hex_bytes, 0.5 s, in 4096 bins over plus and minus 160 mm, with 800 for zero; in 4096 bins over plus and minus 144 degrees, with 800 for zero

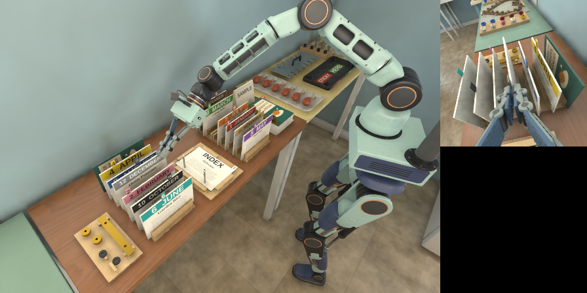R -170 589 587, -53 62 -58, -74 0 67, 3. Base. Camera 744, 2 69 72, 100 -2 0

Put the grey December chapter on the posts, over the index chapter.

A6082E4B57F0860890FFE800800800
